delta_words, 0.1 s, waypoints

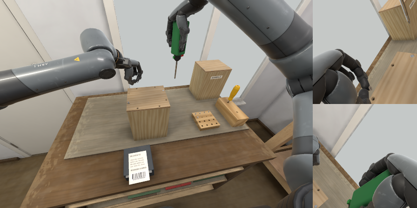R 73 127 463, 2 100 2, -42 -1 91, 35, tips 10 21 123, 26 70 124, 6 74 124, -15 75 121. L -94 282 452, 10 99 8, -39 11 -91, 0, tips 17 -38 108, 24 -52 110, 6 -44 65, -13 -42 58. Base. Head -8 43. Camera 574, 0 68 73, 100 0 0

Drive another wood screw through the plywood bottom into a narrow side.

R left 1 up 1 tipright 1 close 14t509547479i498474490m500484495r501493499 L left 7 up 2 near 6 tipnear 7 ccw 6 tipright 14t501495498i500505497m500500500r500501501 E500499
